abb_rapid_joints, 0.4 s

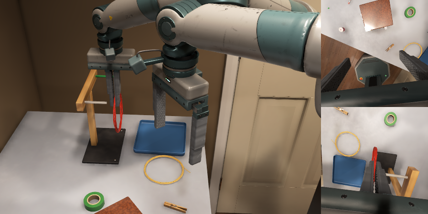R joints 117 -13 119 97 65 66 50, 585 -464 275, 0 1 -100, 84 -54 0, 5. L joints 116 -2 -104 76 -61 83 -107, 590 -119 374, 0 0 -100, 0 -100 0, 128. Torso joints 764. Camera 917 354 840, -43 -71 -56, -86 51 1
T_ROB_R: MoveAbsJ [117.2,-12.7,119.2,97.4,64.8,66.5,50.5], vmax, fine, tool0;
T_ROB_R: g_MoveTo 4.5;
T_ROB_L: MoveAbsJ [116.2,-1.8,-104.3,76.0,-60.9,83.0,-107.3], vmax, fine, tool0;
T_ROB_L: g_MoveTo 128.0;
Set_torso [763.9];

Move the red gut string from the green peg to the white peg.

T_ROB_R: MoveAbsJ [114.6,-8.9,118.8,88.2,63.5,68.4,55.0], vmax, fine, tool0;
T_ROB_R: g_MoveTo 0.4;
T_ROB_L: MoveAbsJ [116.2,-1.9,-104.3,75.8,-60.9,83.1,-107.4], vmax, fine, tool0;
